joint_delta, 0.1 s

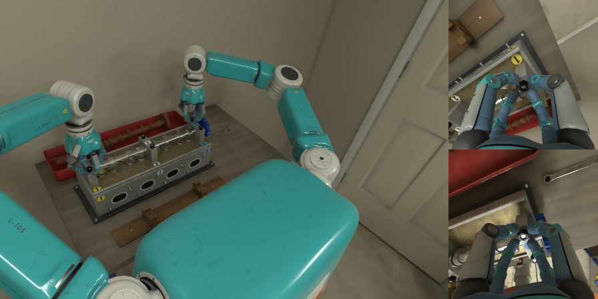R joints 100 57 -74 85 104 -97 -151, 521 -225 166, 1 0 -100, -92 -38 -1, 21, tips 0 -17 123, 17 0 123, 0 18 123, -17 0 123. L joints 117 53 -94 95 -63 83 162, 474 152 165, 0 0 -100, -18 98 0, 21, tips 0 17 123, 17 0 123, 0 -18 123, -17 0 123. Torso joints 336. Base. Camera -132 300 732, 52 -57 -64, -66 -74 12

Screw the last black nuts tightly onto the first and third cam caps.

R499499500498501499498500t500500500i501500500m500500500r500500500 L500500500500500501498501t500500500i500500500m500500500r501500500 B500500500
